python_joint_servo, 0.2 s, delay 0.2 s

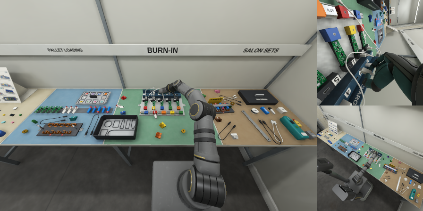R joints 11 64 29 52 24 38 -123, 704 127 94, 59 0 -81, 0 100 0, 4, tips 15 26 90, 15 48 92, 6 38 53. Torso joints 548. Base. Head 0 48. Camera 19 159 699, 67 0 -74, 0 -100 0
arm.servo_j([0.193, 1.122, 0.498, 0.911, 0.419, 0.668, -2.141])
arm.gripper.move(0.004)
arm.move_thumb(0.015, 0.026, 0.090)
arm.move_index(0.015, 0.048, 0.092)
arm.move_middle(0.006, 0.038, 0.053)
torso.move(0.548)
base.move(0.000, 0.000, 0.000)
head.move(0.000, 0.839)

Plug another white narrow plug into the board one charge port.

arm.servo_j([0.164, 1.236, 0.498, 0.811, 0.409, 0.653, -2.168])
arm.gripper.move(0.000)
arm.move_thumb(0.016, 0.038, 0.085)
arm.move_index(0.018, 0.037, 0.085)
